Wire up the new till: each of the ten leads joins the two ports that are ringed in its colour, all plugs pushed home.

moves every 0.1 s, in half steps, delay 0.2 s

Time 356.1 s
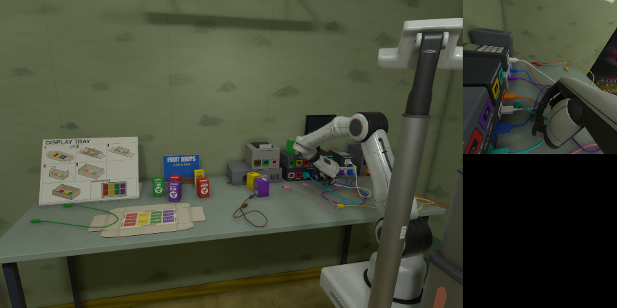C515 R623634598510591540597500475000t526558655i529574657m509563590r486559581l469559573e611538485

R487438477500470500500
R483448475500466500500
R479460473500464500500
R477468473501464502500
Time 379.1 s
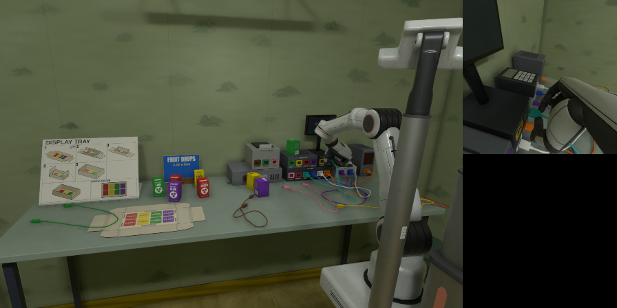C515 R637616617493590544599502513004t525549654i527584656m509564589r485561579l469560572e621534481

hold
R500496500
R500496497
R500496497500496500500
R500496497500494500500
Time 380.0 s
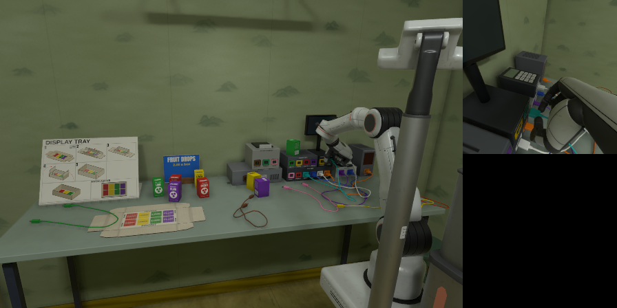C515 R637615617491590543599501517004t526549654i527584656m509564589r485561579l469560572e621533479

R500498503
R499498506
hold
R499498506500500500500t506525487i504477487
hold
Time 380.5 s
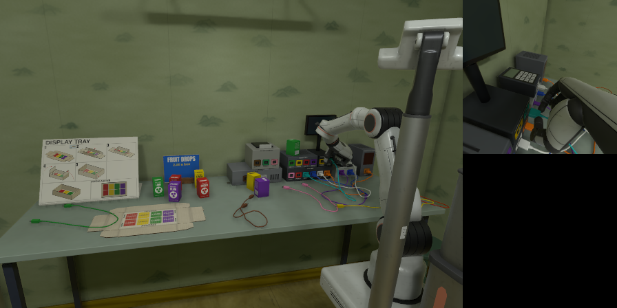C515 R637615617491590543599502516004t525549654i527584656m509564589r485561579l469560572e621533480

hold
hold
hold
hold
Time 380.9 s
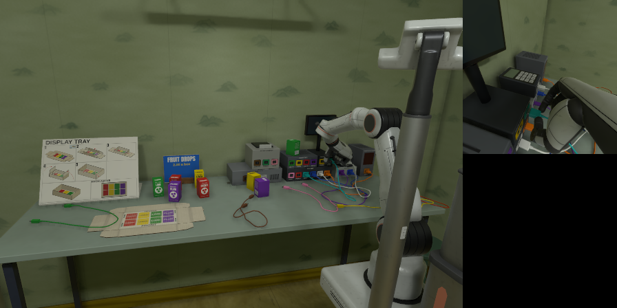C515 R637615617491590544599502516004t525549654i525584656m509564589r485561579l469560572e621534480

R500498500
R502498496
R502500496500498500500
R503502498
R503502500500498500500
R503500500
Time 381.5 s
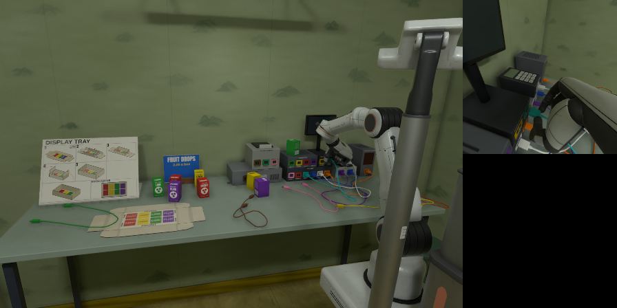C515 R637615617491590544598502517004t528549654i525583656m509564589r485561579l469560572e621533479

R501500502
R501498502
R500498503
R498496504t502525486
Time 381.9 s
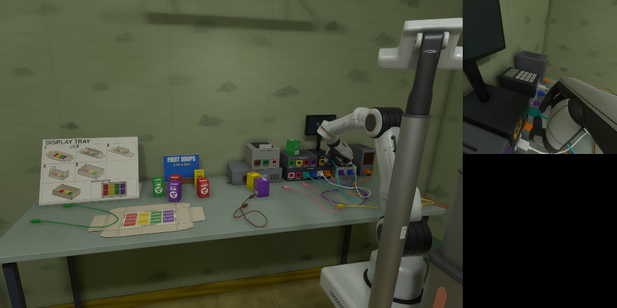C515 R637616617490590543598502518004t528549654i525583656m509564589r485561579l469560572e621533479

hold
R499496506
hold
hold
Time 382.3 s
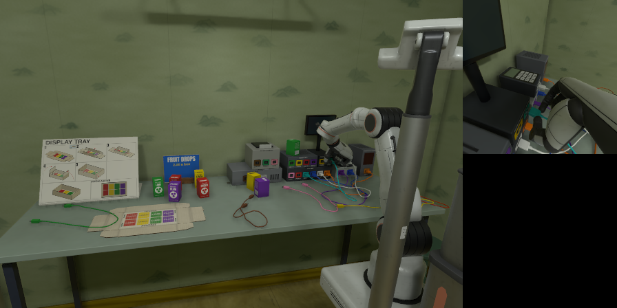C515 R637616617491590543598502518004t528549654i525583656m509564589r485561579l469560572e621533479

hold
R500498500
R502498496
R500496497500496500500
R499492496500494500500
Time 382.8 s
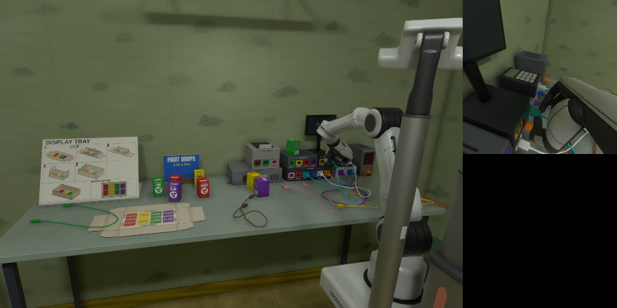C515 R637616617491590544598502518004t527549654i525583656m509564589r485561579l469560572e621533479

R498490497
R499492498500498500500t501525486
hold
R500496500
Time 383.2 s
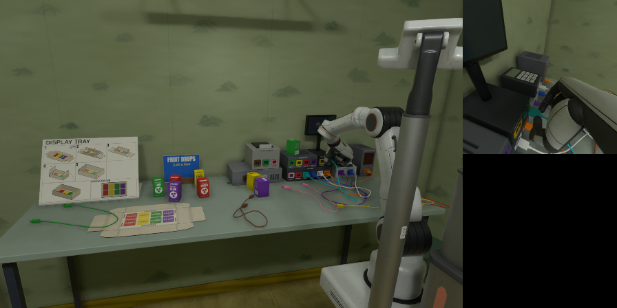C515 R637615617489590543598502520004t528549655i525583656m509564589r485561579l469560572e622533478

R500496503
R498498504
R498498504
hold
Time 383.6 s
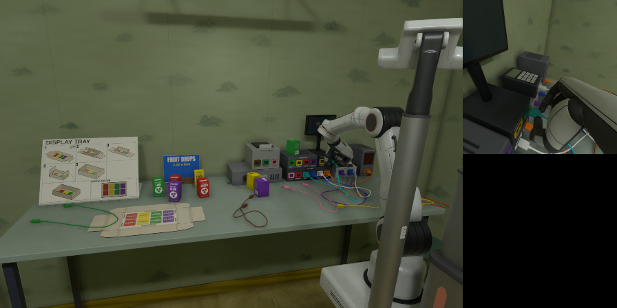C515 R637615617489590543598502521004t527549655i525584656m509564589r485561579l469560572e622533478

hold
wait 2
R501498504
R500498507
R500498510
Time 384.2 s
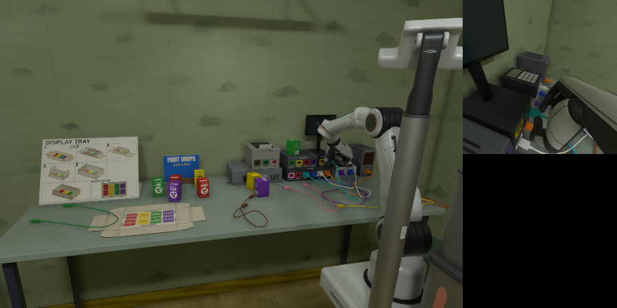C515 R636615618489590543598502521004t527549655i525584656m509564589r485561579l469560572e622533479

R498498511
R497498512500500500500
R495498514
R494500512500500500500
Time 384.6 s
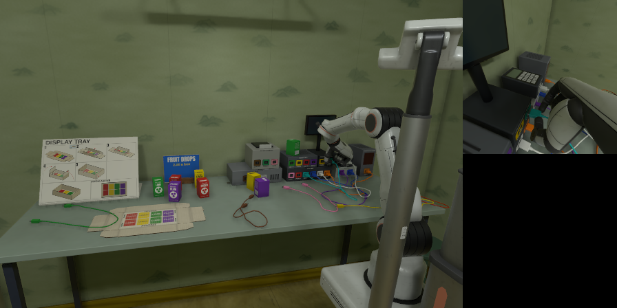C515 R637615618489590543598502521004t524549654i525584656m509564589r485561579l469560572e622533480

R494500512
R494500512500500500500
R493500510t505523488i505475485
hold
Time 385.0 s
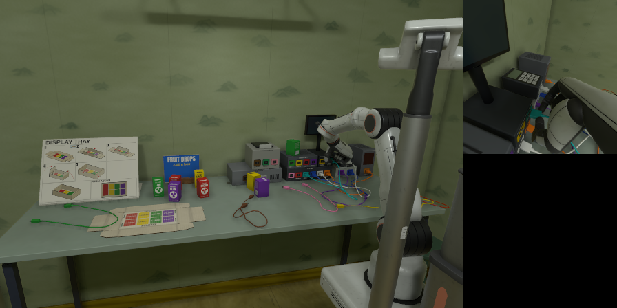C515 R637615619490590543598502520003t523550653i525585657m509564589r485561579l469560572e621534481

hold
R492500509500506503500
R490500510498512504500
R488500511499508498500
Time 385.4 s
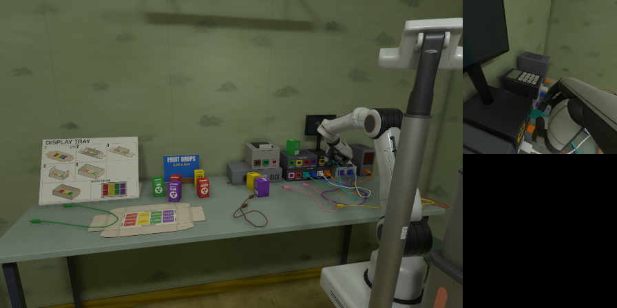C515 R637615620489590543598502519003t522550653i526585657m509564589r485561579l469560572e621534481

R490502510500500490500
R490504510503494490500
R491504512
R493502510498500504500
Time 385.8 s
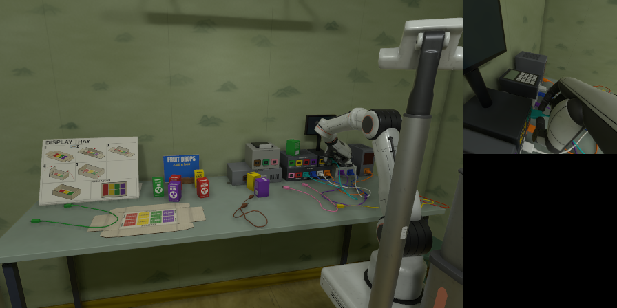C515 R637615620493590544599501513003t521550653i527585657m509564589r485561579l469560572e620535483

R493502510496506511500
R493502510498502504500
R492500509499494496500
hold
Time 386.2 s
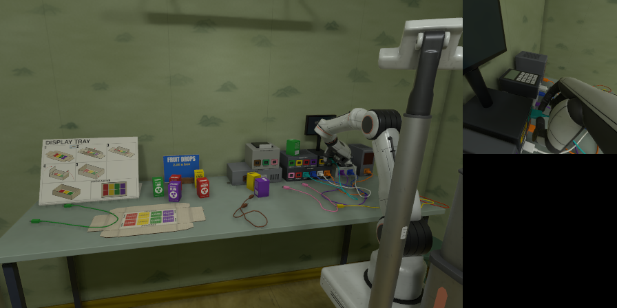C515 R636615620491589544599504512003t521550653i527585657m509564589r485561579l469560572e621536483

hold
R495500504500496497500
R496500498
R496500495
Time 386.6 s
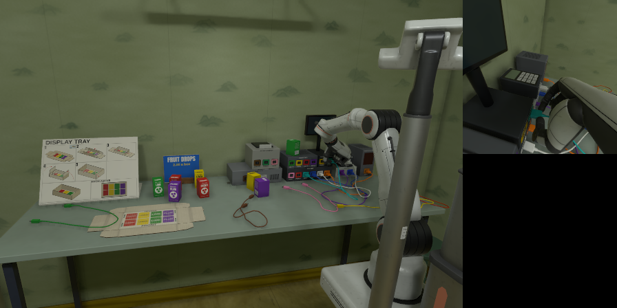C515 R636615620491589544599503513003t522550653i527585657m509564589r485561579l469560572e620535483

R496500495
R496500501
R495500506
R492500513
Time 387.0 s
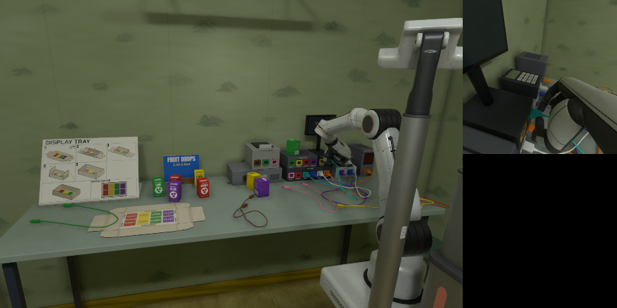C515 R636615620492589544599502515003t523550653i527585657m509564589r485561579l469560572e621535482

R491500517
R492498516500500500500
hold
hold
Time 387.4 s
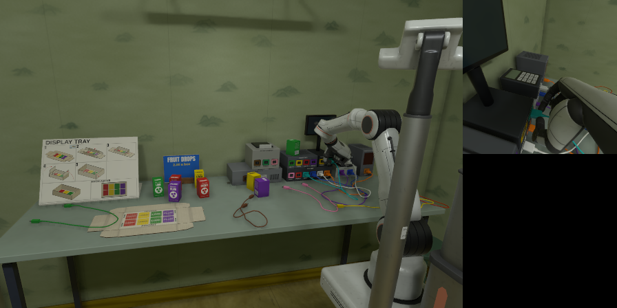C515 R636616620492589544599502514003t522550653i527585657m509564589r485561579l469560572e620536483

R490498513498494497500t505517492i503480489
R488498514496492495500t502506498i501493497
Rt500499500i499500500
R490498510t501498501i499501500
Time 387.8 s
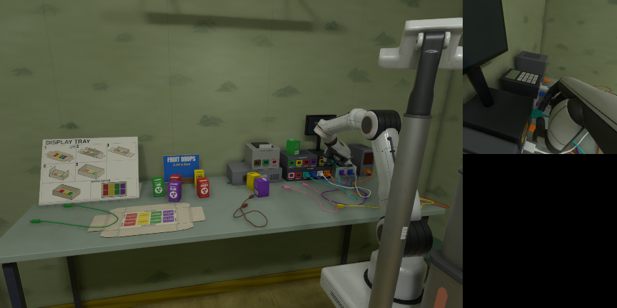C515 R636616621492590544599502514003t521550653i527585657m509564589r485561579l469560572e620536483

R495498504t501497500i500501499
R497494500500498500500t500497500i500500499
R498484497t500495500i499503499m500499502r500499502l500499502
R500472490t502496501m500499508l500500504
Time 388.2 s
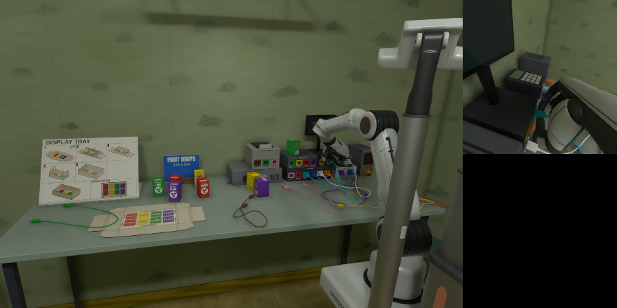C515 R635615622492590543599501516006t521549653i526588658m509564589r485561579l469560572e620536484

R503462478499500498500i498502498m500499508r500497508l501498505
R508462464496500498500t503498501i499500499m500500509r500498505l502497508
R510468457i499499500m499500508r501496506l501498505
R512478456498500497500m499500507r501497505
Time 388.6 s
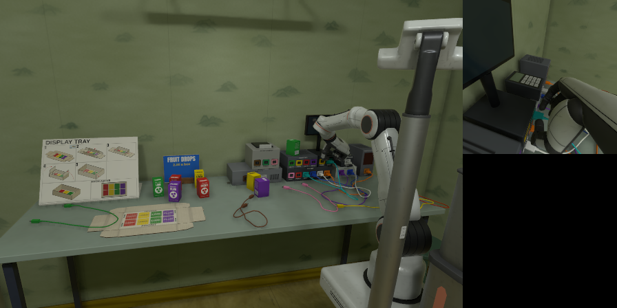C515 R635610621492590543599501517012t523544654i525592657m509562596r485559583l468559576e620535482

R509488468m500500503r500498504l500500502
R504494482497500500500m500500502r500500503l500500502
Rr500501502
Rr500501502l501499502
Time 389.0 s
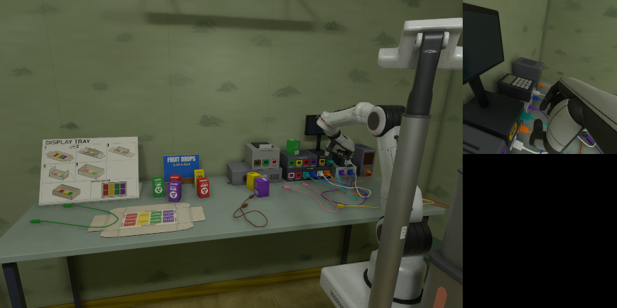C515 R637605612494591542599499517013t524543654i524591657m509562604r486555590l469557581e621531474

hold
Rr500501502
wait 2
R500496497
hold
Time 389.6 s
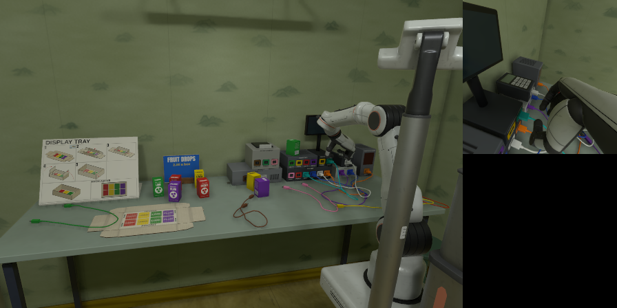C515 R637605612493591540599500517013t524543654i524591657m509562605r486557594l470556584e621531474

R500496497
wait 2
R508498491500490500500t500501500i500498499
R521500484500482500500t501505499i501494498m500500498r500500497l500500498
R535500476501474502500t500501500i500498499m500500501r499500500l500499500
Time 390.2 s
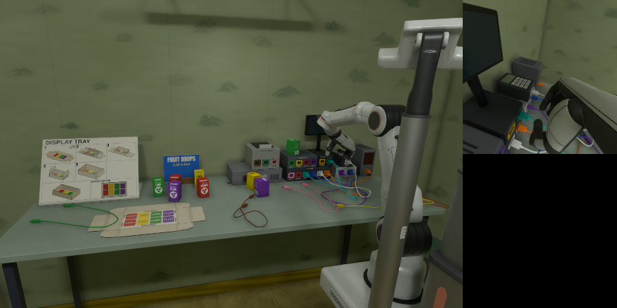C515 R637605611493591540599500517013t524543654i524591657m509562605r486557594l470556584e621530474

R543502470501466502500t501506498i501494498m500500498r500501497l500500498
R554500462501462502500t500499501i500501501m500500502r500500501l500500502
R562498456501464502500r500500501
R564498456503468500500
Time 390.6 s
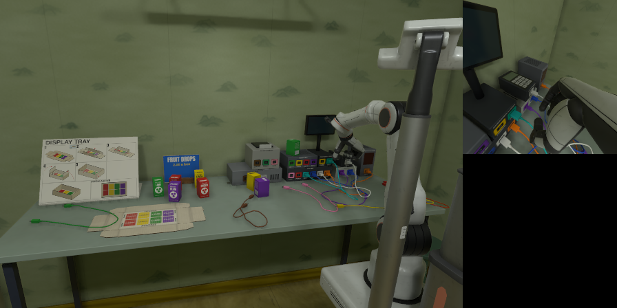C515 R644606606484591538592500539006t525547653i525587655m509561603r486557592l469556583e625527465

R562498456502470499500
R559498458500472500500
R555496463500476500500
R551498464500476500500
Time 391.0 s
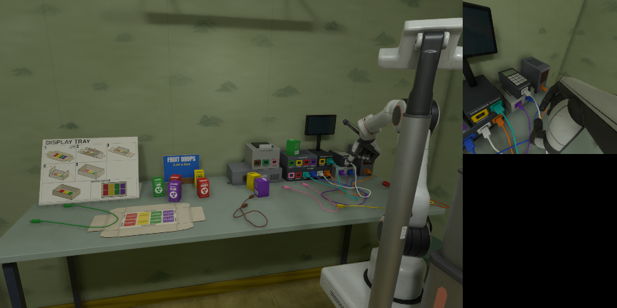C515 R657606597475591533580500560009t525545655i525589656m509561605r486557594l469556585e629524454

R549498465500476500500
R549498465500476500500
R549500465500474500500
R551504464500474500500
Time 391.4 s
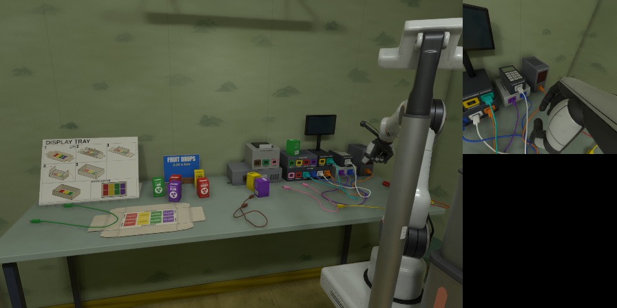C515 R668606589469591528568501574009t525545655i525589656m509561605r486557594l469556585e631524451

R558508461500472500500
R564512456500468500500
R568518454500464500500
R571520451500464500500
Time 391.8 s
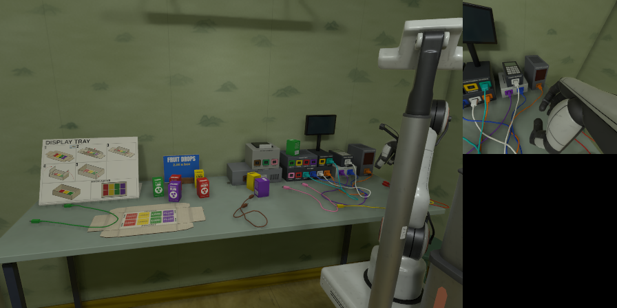C515 R679607581463591521551501586009t525545655i525589656m509561605r486557594l469556585e635524452

R574522449500462500500
R572524450500462500500
R571528451499464498500
R565532453500464500500
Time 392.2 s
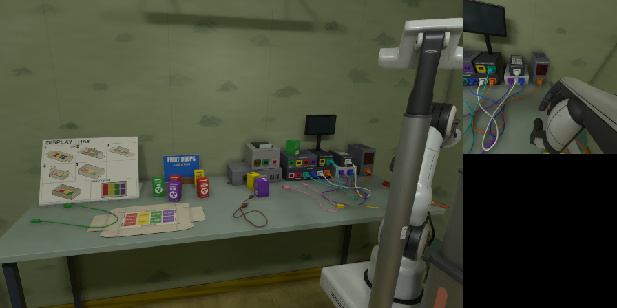C515 R693610571459590513529500596009t525545655i525589656m509561605r486557594l469556585e645527458

R555546460501464502500
R543560470503466500500
R530560477503472500500
R522552483503478500500
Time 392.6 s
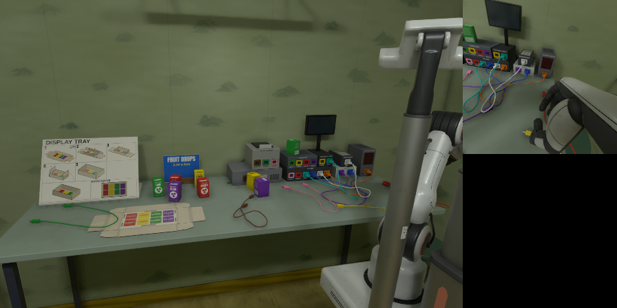C515 R708620561457590502499498600009t525545655i525589656m509561605r486557594l469556585e660534464

R516542488503482500500
R510530490502488499500
R505514494
R500502497500498500500
